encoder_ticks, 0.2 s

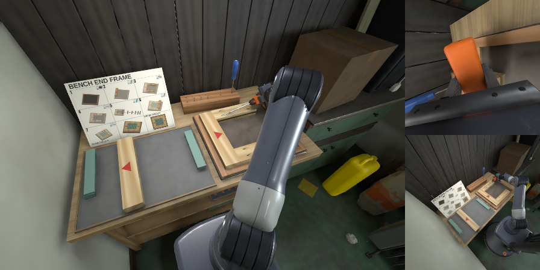R joints 44 55 63 49 27 3, 626 -432 105, 70 -19 -68, -71 -17 -68, 42. Torso joints 507. Base. Head -20 49. Camera 15 125 680, 62 -23 -75, -35 -94 0
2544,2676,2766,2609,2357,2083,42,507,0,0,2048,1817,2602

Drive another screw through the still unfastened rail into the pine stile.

2535,2667,2789,2625,2343,2070,32,507,0,0,2048,1818,2600
